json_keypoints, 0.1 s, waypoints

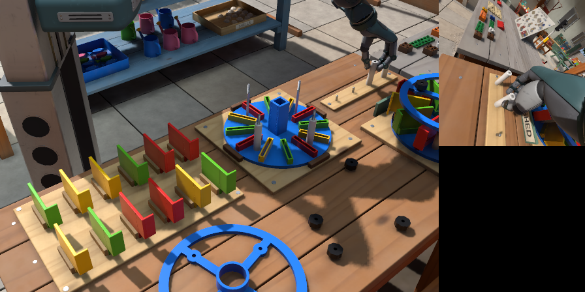R 746 53 61, -1 0 -100, 100 5 -1, 14, tips 16 32 124, 21 63 125, 4 59 125. Base. Camera 303 -1024 680, 3 77 -64, 100 -3 0
{"arm": {"points": [746.7, 52.7, 181.0, 729.2, 51.8, 61.1, 762.8, 53.6, 60.9], "thumb": [15.6, 32.5, 124.3], "index": [20.9, 63.0, 124.9], "middle": [3.7, 59.3, 125.4]}, "base": [0.0, 0.0, 0.000]}

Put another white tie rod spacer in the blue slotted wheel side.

{"arm": {"points": [745.6, 53.0, 181.0, 733.9, 52.0, 60.9, 758.1, 53.4, 61.0], "thumb": [14.7, 37.6, 124.4], "index": [20.9, 59.1, 125.9], "middle": [3.7, 51.9, 125.5]}, "base": [-0.2, 0.0, 0.000]}
